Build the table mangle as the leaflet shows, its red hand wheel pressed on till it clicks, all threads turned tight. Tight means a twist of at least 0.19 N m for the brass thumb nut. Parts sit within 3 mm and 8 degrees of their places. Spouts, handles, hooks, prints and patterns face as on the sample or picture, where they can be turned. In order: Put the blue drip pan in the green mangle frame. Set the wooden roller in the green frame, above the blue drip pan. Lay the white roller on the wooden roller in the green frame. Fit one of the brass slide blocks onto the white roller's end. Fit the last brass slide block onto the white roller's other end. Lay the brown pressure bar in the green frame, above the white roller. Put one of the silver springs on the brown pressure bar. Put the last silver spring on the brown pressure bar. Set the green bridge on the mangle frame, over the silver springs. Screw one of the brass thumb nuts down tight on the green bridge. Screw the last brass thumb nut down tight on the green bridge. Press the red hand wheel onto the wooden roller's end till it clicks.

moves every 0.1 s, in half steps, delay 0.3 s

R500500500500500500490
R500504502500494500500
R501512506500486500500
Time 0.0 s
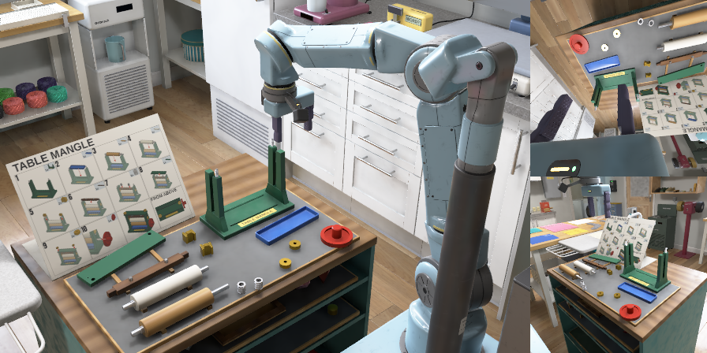C531 R509661557500600500421500439072e575604510

R502530514500474500500
R505552521500462500500
R506568525500454500500
R506578527500450500500
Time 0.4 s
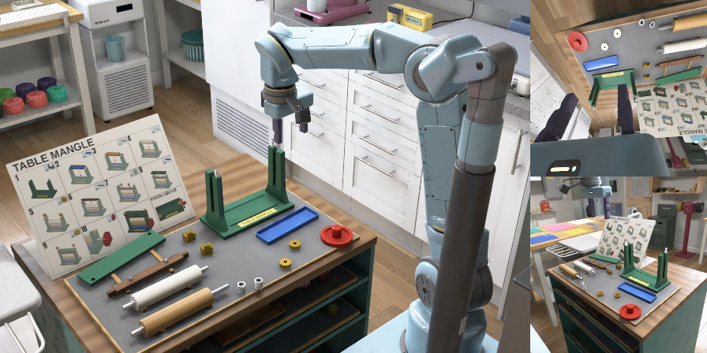C531 R509663558500600500426500433062e575604511

R506580529500450500500
R506580529500452500500
R506580529500452502500
R504582530500450502500
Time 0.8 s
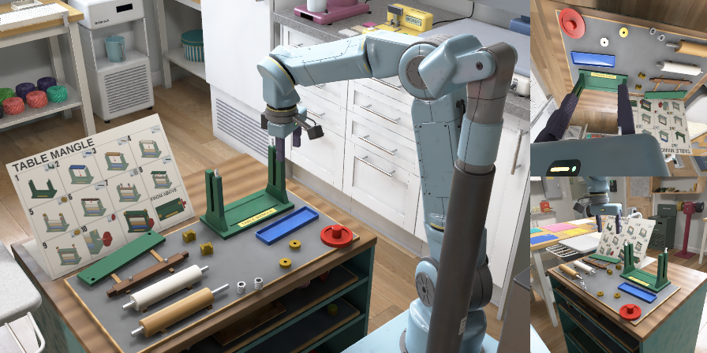C531 R510678564500600500453500412062e574605517

R506582529500450500500
R506582529500450500500
R506582529502450502500
R506580529502450502500
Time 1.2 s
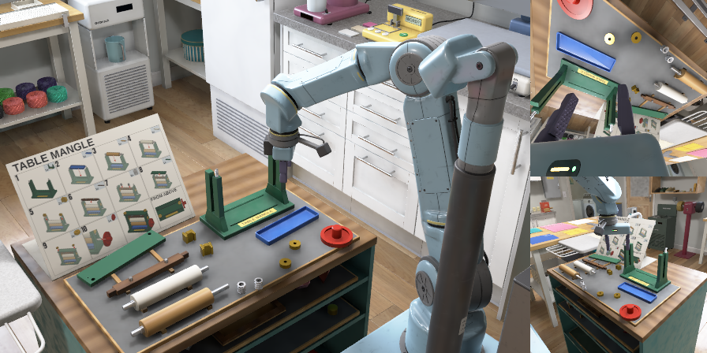C531 R512698571500600500493500400062e571610530

R506580529500450500500e496540567
R504582530500452500500e496544567
R504580528500452500500e495544561
R506578523500454500500
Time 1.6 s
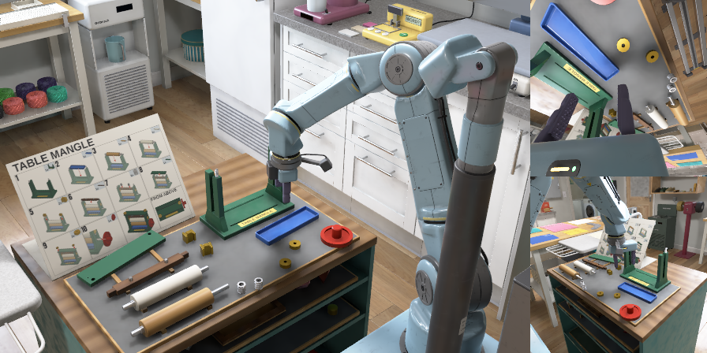C531 R513713577499600500527500404062e570616540

R505564519500462502500
R504544514502472502500
R501524506502484500500
hold
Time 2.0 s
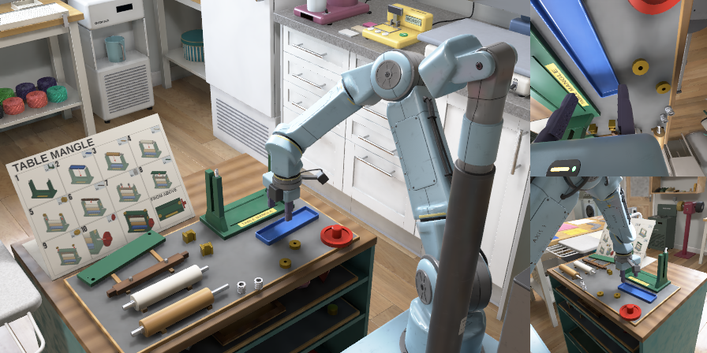C531 R514730583500600499558500419062e569625554

hold
hold
R500500500
R500510502
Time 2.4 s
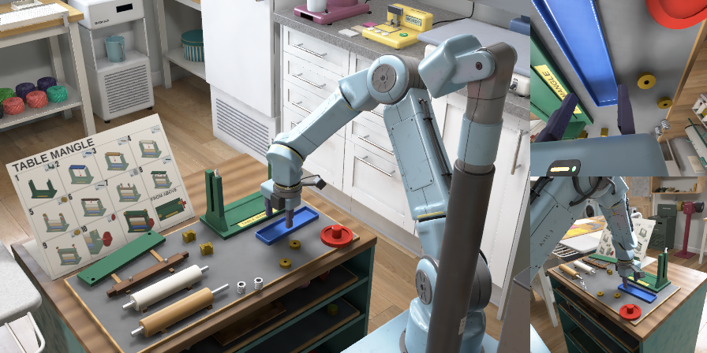C531 R514735584500600500566500425062e568629558

R500520502
R498530502500502500500
R498532502
R499526504
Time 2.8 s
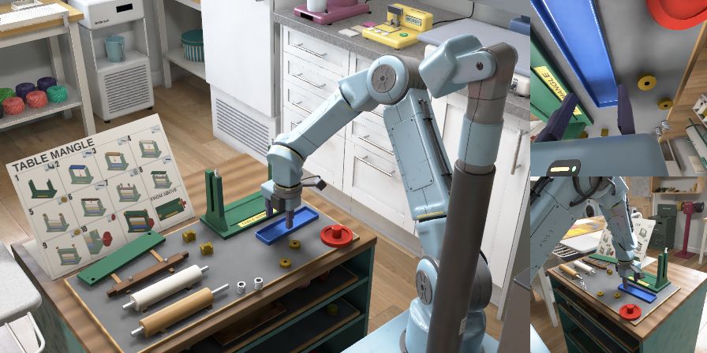C531 R514736584500600500566500425062e568630558

R499516504
R498508502
hold
hold
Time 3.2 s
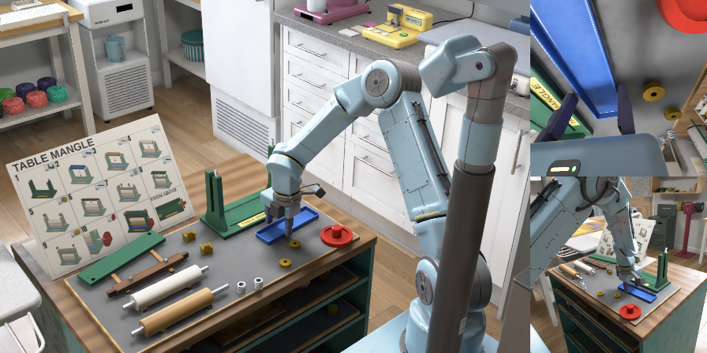C531 R514742585500600500565500424062e565633561

R500500500500500500490
hold
hold
hold
R500500500500500500497
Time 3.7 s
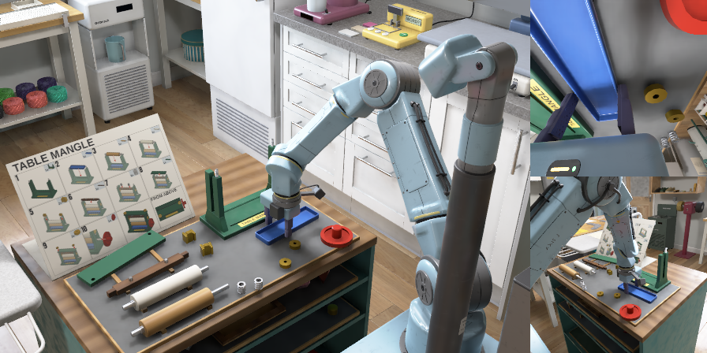C531 R514743585500600500565500424059e565634562

hold
hold
hold
R500486500
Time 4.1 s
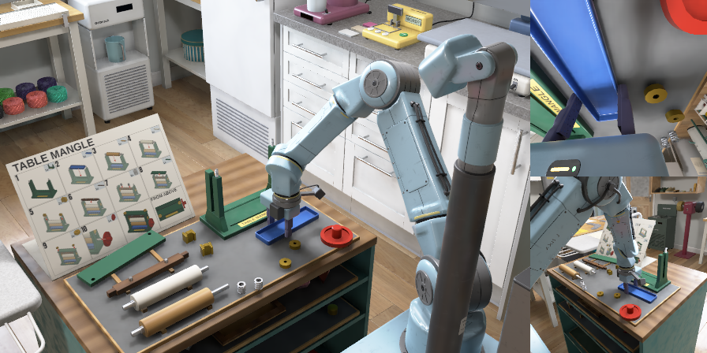C531 R514743585500600500565500424053e565634562

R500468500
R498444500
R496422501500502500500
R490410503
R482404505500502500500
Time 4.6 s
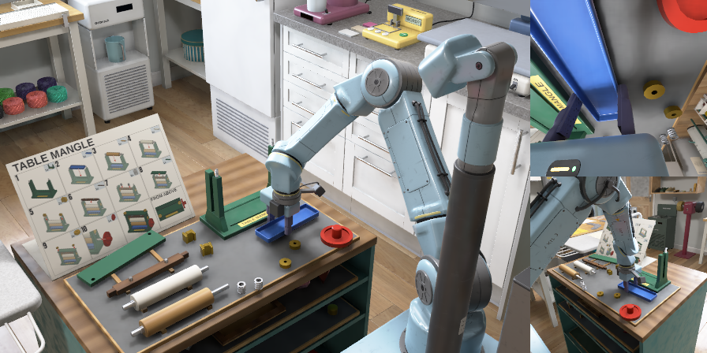C531 R514740585500600500565500424053e566632560

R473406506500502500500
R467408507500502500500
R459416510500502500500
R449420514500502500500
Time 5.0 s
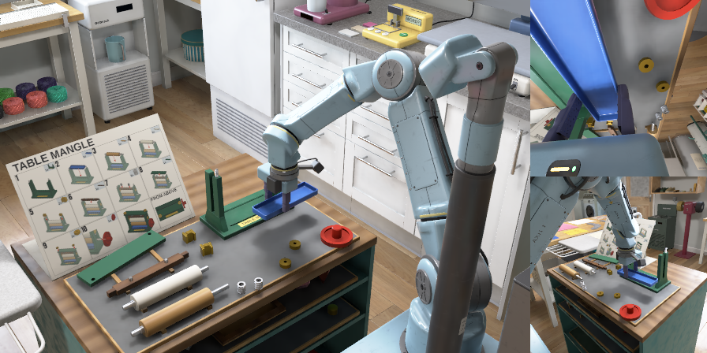C531 R512721586500600500564500423053e570624553

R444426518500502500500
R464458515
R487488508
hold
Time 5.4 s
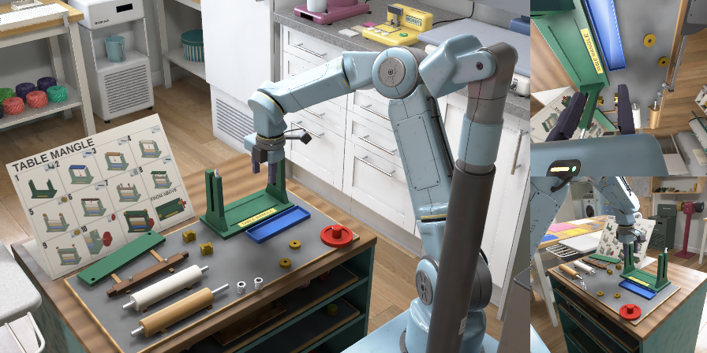C531 R501700588499600500563501422050e566622548

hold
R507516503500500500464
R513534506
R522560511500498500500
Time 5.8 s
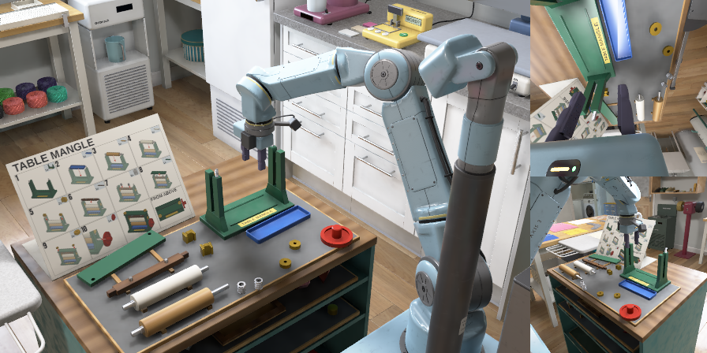C531 R498697590499600500563501422050e564623549

R528580512
R530594512
R530598512500498500500
R530594512
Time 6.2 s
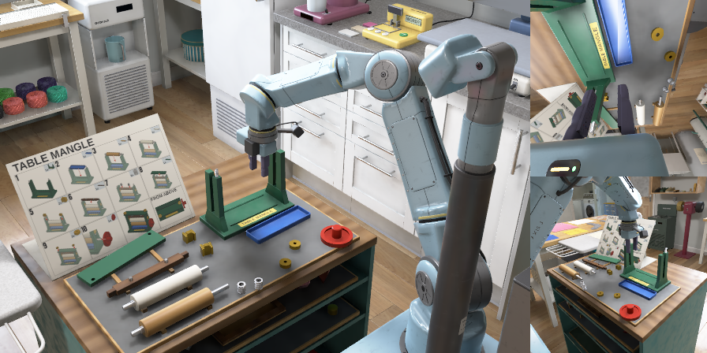C531 R501704591499600500563501422026e565624551

R526586512
R517566508
R511544504
R504520501
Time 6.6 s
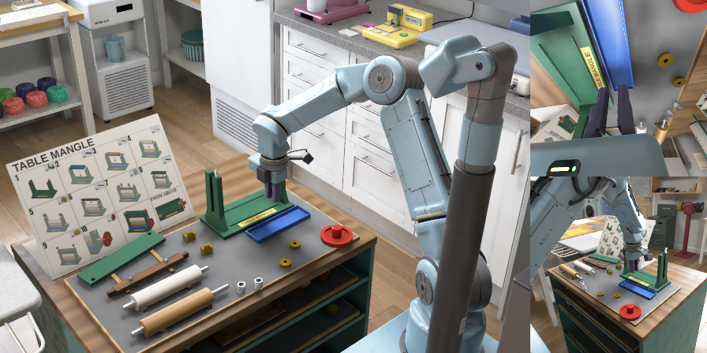C531 R507724594500600500564500423014e566630558

hold
hold
hold
R502514500
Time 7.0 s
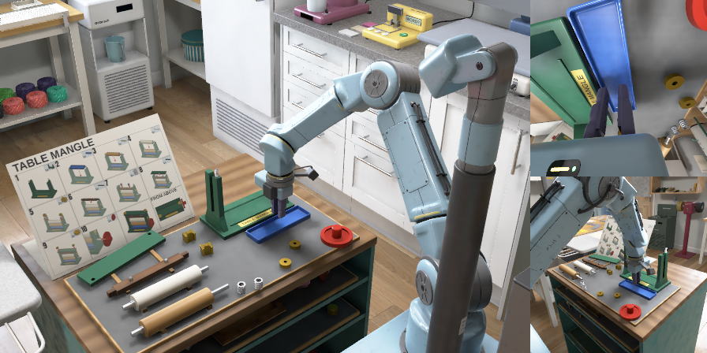C531 R510735595500600500564500423014e565634562

R504528499
R502534500500500498500
R502530498
R505520493
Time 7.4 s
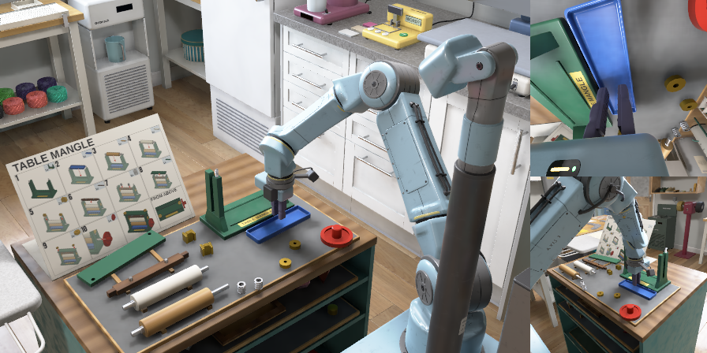C531 R510737595500600500564501423014e565635563

R512508488
R514500486
R512498486
R507500491500502500500
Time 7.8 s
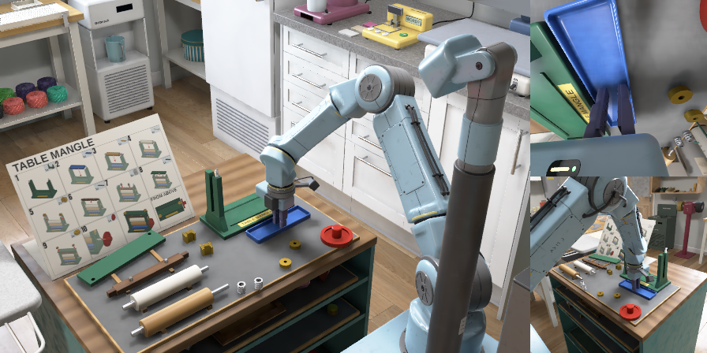C531 R511742594501600500564500423014e563637564

hold
hold
hold
R497478505
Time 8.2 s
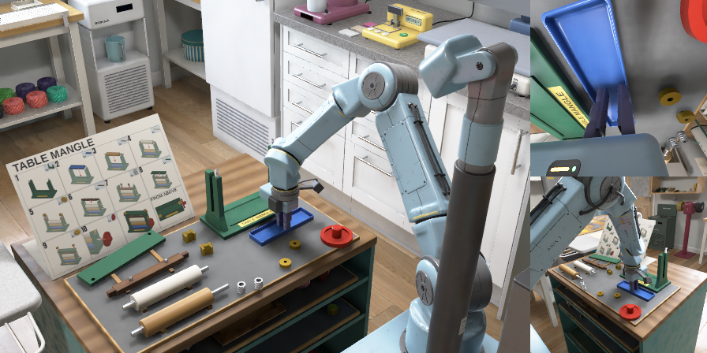C531 R513742592500600500563500423014e564635563

R492458503
R491456481e511476480
R489468455500498500540
R491486455500500500540
R494500471500500500540
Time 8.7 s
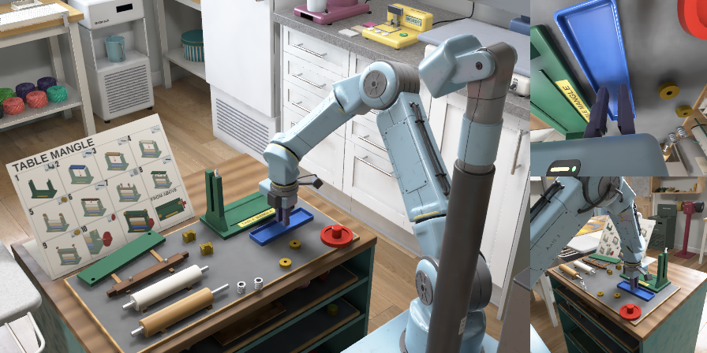C531 R512738592500600500563500423014e565634562

R498506488500500500532
hold
hold
hold
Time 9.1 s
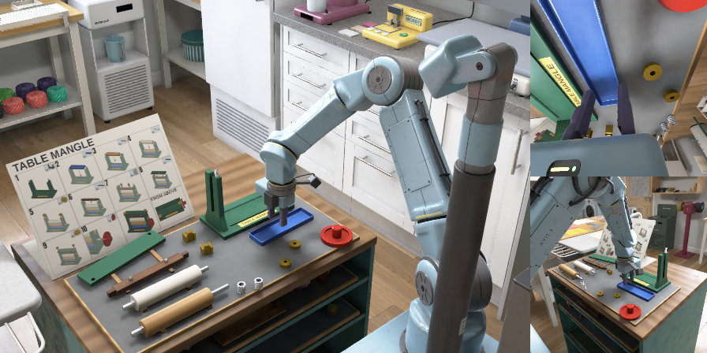C531 R511734584500600501564500423041e565630557

R498512500
R498522500
R498532502
R498534502
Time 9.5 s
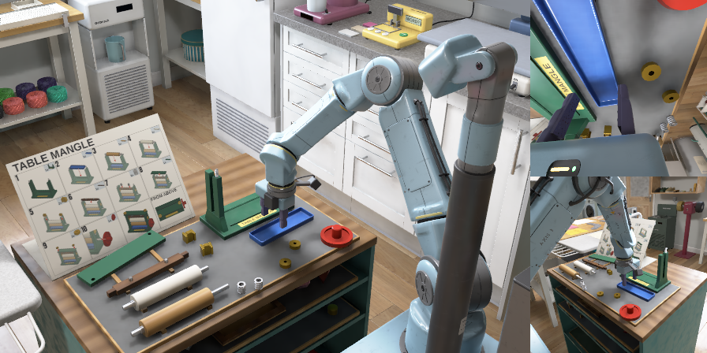C531 R511734584500600501564500423060e565629557

R498528502
R498516502
R498508502
hold
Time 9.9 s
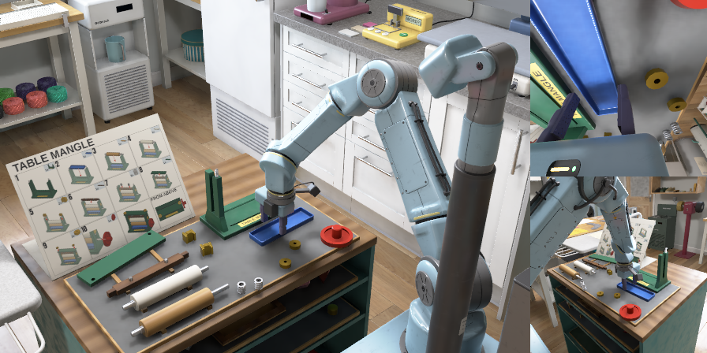C531 R510740584500600501564500423060e562633560

hold
R500500500500500500492
R500500500
hold
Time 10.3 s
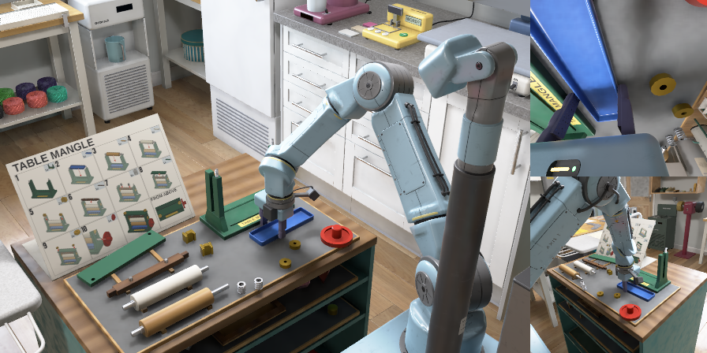C531 R510743585500600501564500423060e561634561

R500500500500500500496
hold
hold
hold
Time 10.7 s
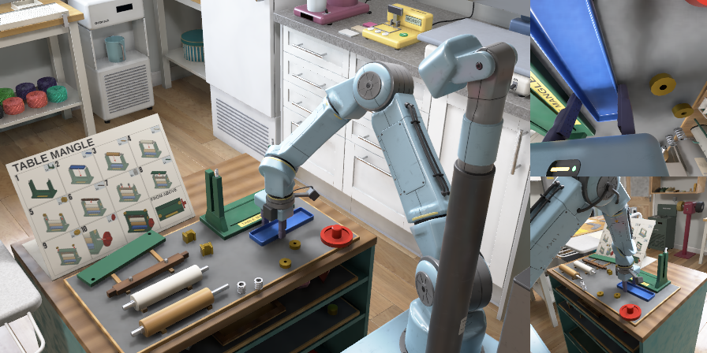C531 R510743585500600501564500423053e561634561

hold
R500486500
R500468500
R498436502
R494410503
R488396504500502500500
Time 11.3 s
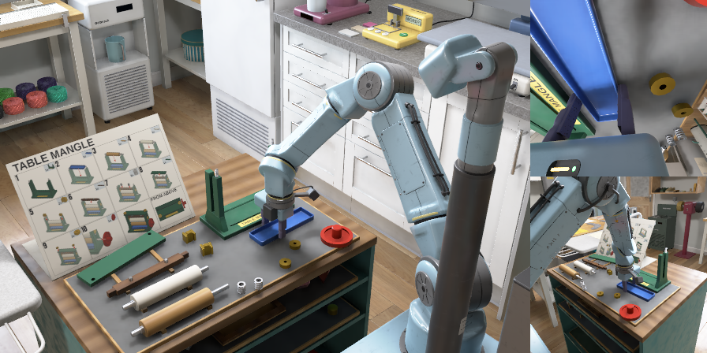C531 R510742584500600500564500423053e562634561

R481394507
R471394510
R464394514500502500500
R452402519
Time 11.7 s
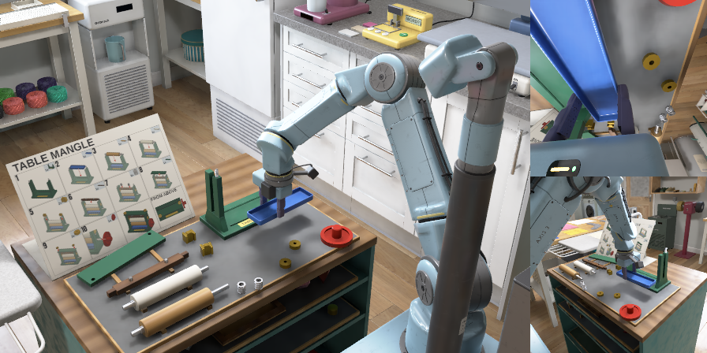C531 R508722585500600501563501422053e567624552

R446412528
R440436545500502498500
R440462557
R451492552
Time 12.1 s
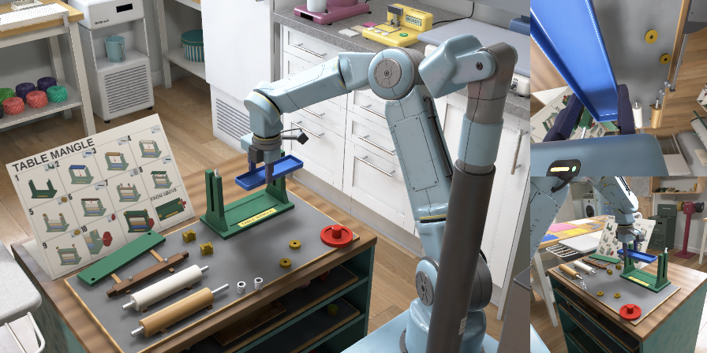C531 R501702588500600501562501422053e565622548

R469508535
R486510516
hold
hold
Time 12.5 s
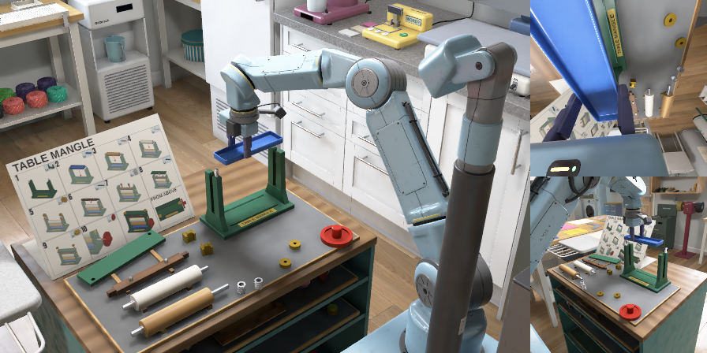C531 R489692598501600500562500421053e555629553

hold
R500510500
R502524500500502502500
R502532500e506508513
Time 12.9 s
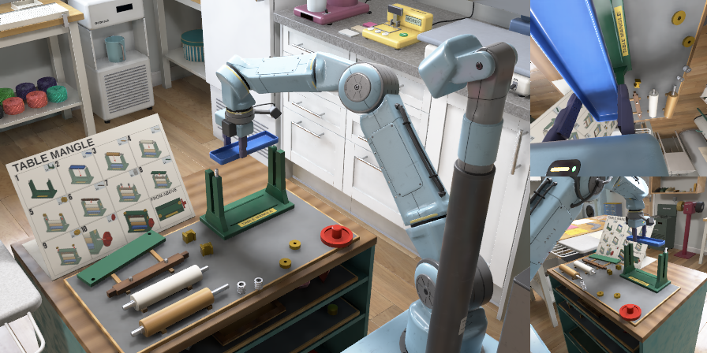C531 R487694600500600500562500421053e553632555

R500534502
R500530502
R500526500
R500534498
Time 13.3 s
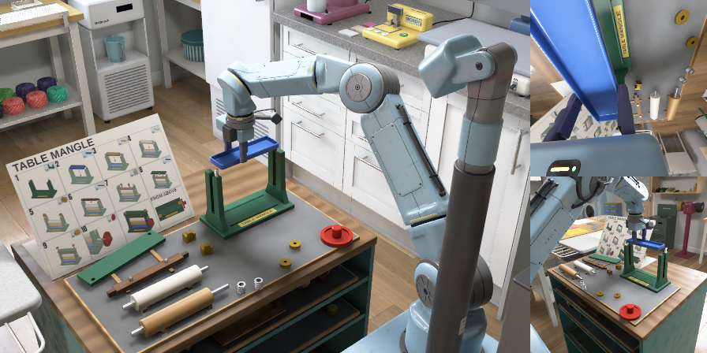C531 R487698600500600500561501421053e554633556

R500548500
R500560500
R502566500
R500568500
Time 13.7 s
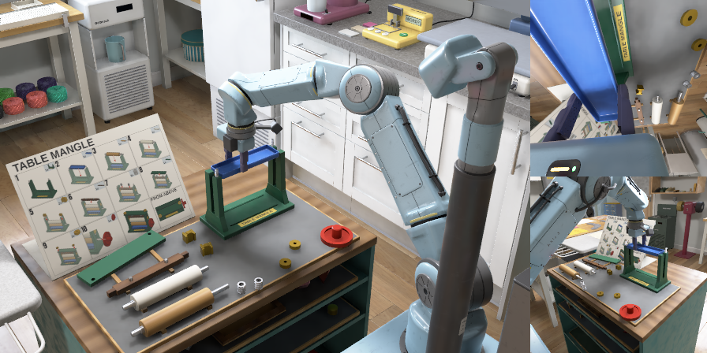C531 R487705600500600500561501421053e554635558

R500570500
R500570500
R500568500
R500560498
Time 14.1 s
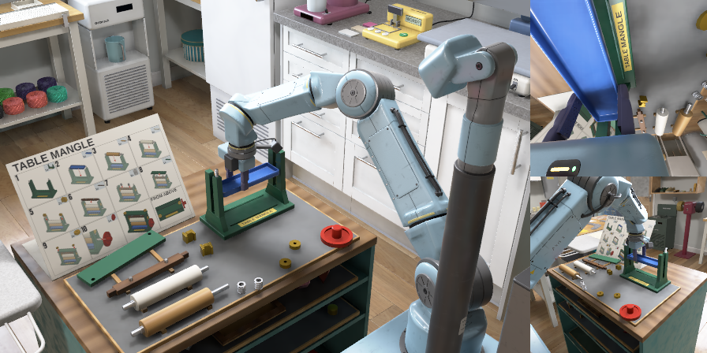C531 R487719600500600500561500421053e552639562

R500548498
R500534500
R502522502e499514510
Re503508508
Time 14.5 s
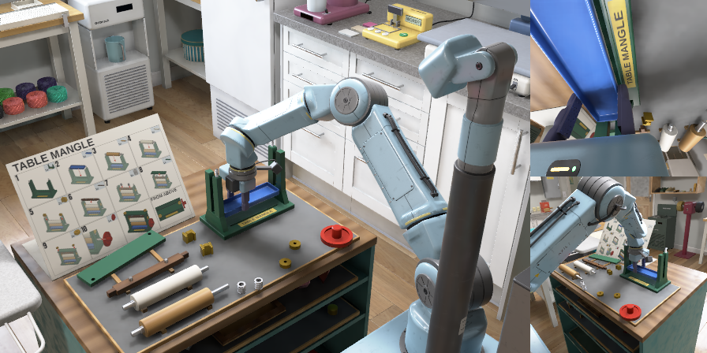C531 R487734600500600500561500421053e550645565

R500502500
hold
hold
R500502500500500500510
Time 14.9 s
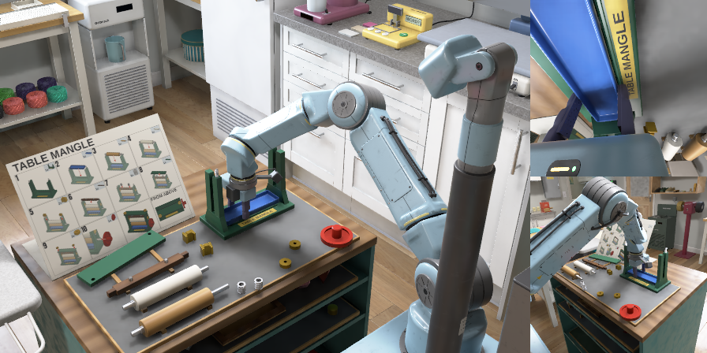C531 R487739600500600501561501421053e550648567

R500502500500500500509
hold
hold
hold
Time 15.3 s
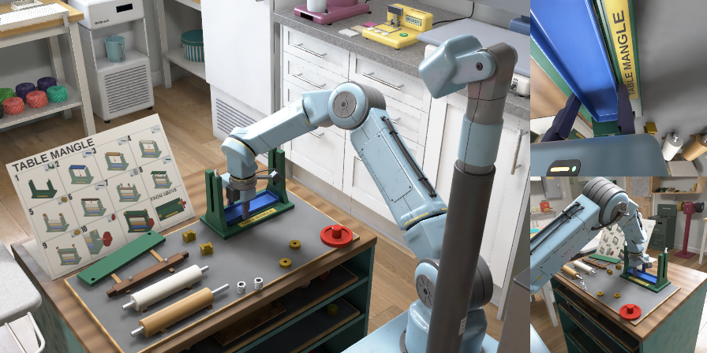C531 R487739600500600501561501421060e550648567

hold
R502496498
R502488498
R502468498
R505452493
R525458466
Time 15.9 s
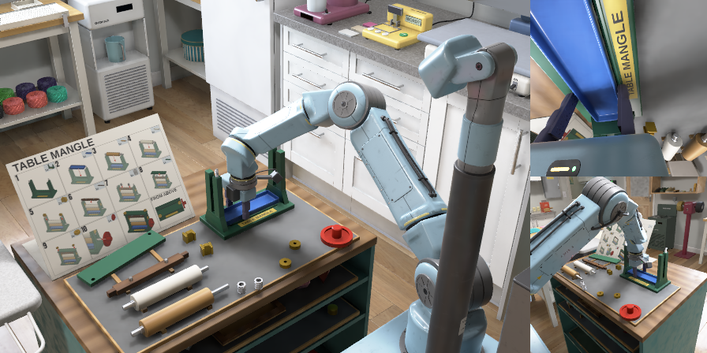C531 R487738600500600501561501421062e550648567

R547478436500500500489
R559490420
R556496415
R537498408
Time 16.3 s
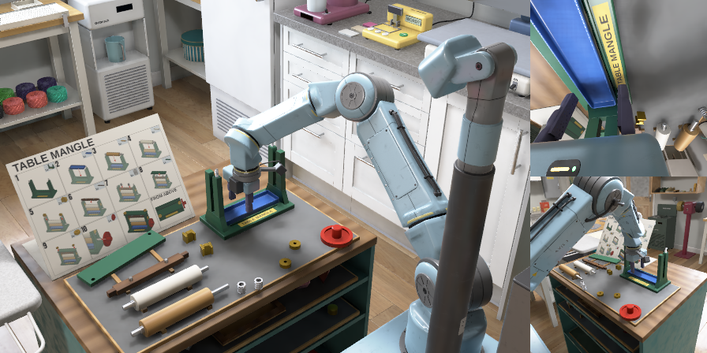C531 R491731595500600501561501421062e553641564

R513498399
R483496401
R464496404
R446496411e460496474
